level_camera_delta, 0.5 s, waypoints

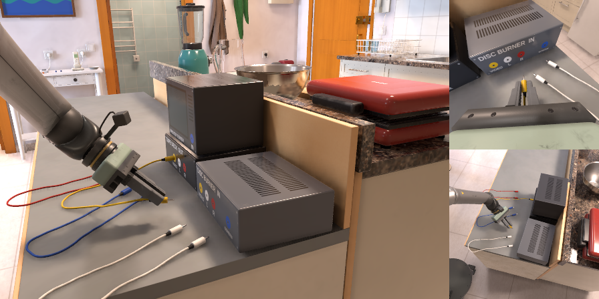R -140 313 669, 75 66 -1, -2 0 -100, 11. Base. Camera 370, -1 31 95, 100 2 0

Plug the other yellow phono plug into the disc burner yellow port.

R532511563500463501489 B500500500
